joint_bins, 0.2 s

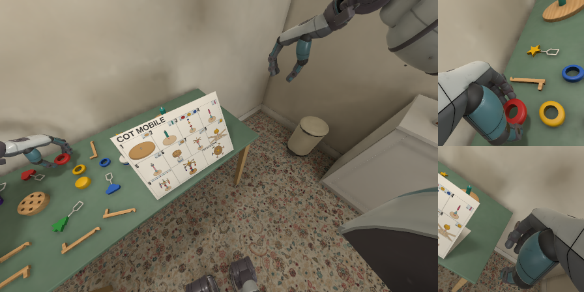R joints 74 84 -28 120 87 -70 12, 617 -409 362, 0 0 -100, 92 39 0, 38, tips 21 29 153, 34 87 154, 9 87 154. L joints 65 61 -35 79 83 -56 -29, 780 533 64, 0 0 -100, -87 50 0, 49, tips 22 -23 153, 34 -94 155, 9 -91 154. Torso joints 408. Base. Head -20 54. Camera 214 -25 629, 55 -20 -81, -34 -94 0

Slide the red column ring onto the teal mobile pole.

128 128 128 128 128 128 128 82 128 128 128 128 128 128 128 128 128 123 130 129 138 120 139 141 74 128 128 128 128 128 128 128 128 128 128 128 128 128 128 128
